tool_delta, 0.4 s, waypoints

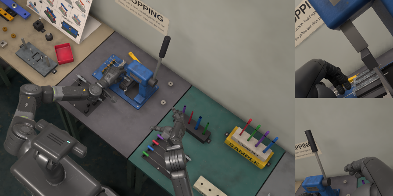R 131 1412 636, -53 55 65, 75 -5 66, 96, tips 15 -12 123, 21 106 124, 4 106 125, -13 107 122, -28 104 102. L -53 1758 1039, 38 79 49, -44 61 -66, 15, tips 15 -32 124, 24 -62 125, 6 -62 125, -10 -40 66, -21 -39 59. Base. Camera 1799, 4 89 46, 100 -5 0

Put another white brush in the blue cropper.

R500500500500500500500 L500496485500500500499t500500500i500500500m500500500r500500500l500500500
